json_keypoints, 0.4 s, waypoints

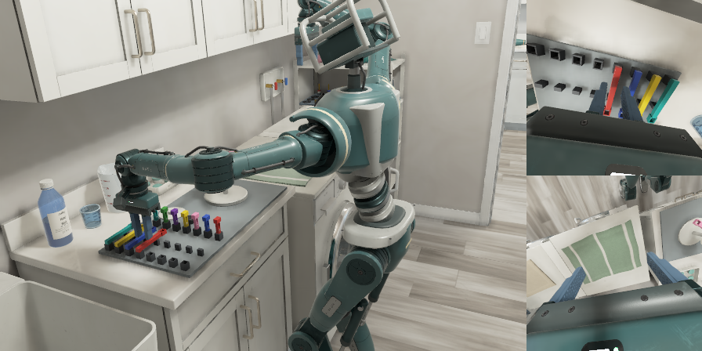R 345 -331 419, 0 0 -100, 0 100 0, 110. L 438 492 74, 1 -1 -100, 100 9 0, 26. Base. Camera -471 1254 680, 51 -77 -37, -85 -53 -6
{"right": {"points": [345.5, -330.9, 538.6, 345.5, -395.8, 418.6, 345.5, -265.8, 418.7]}, "left": {"points": [437.8, 492.9, 193.6, 461.2, 493.9, 73.7, 415.7, 489.9, 73.5]}, "base": [0.0, 0.0, 0.000]}

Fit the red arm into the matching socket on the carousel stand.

{"right": {"points": [345.6, -330.8, 538.6, 345.6, -395.8, 418.6, 345.6, -265.8, 418.6]}, "left": {"points": [439.1, 492.0, 167.2, 462.5, 492.8, 47.3, 416.9, 489.2, 47.2]}, "base": [-0.1, 0.1, 0.000]}
